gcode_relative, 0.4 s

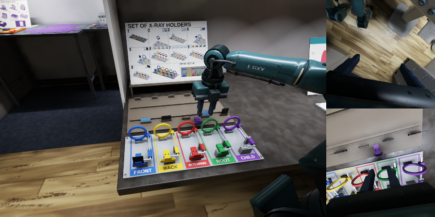R 433 -404 97, 0 0 -100, -35 -94 0, 33. L 284 379 242, 0 0 -100, 0 100 0, 110. Base. Head -29 37. Camera 105 -42 463, 70 -39 -60, -48 -87 0

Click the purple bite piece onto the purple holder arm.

T1 G91 G1 X35.4 Y-11.6 Z-41.6 A-0.1 B0.3 C0.0 S35.9
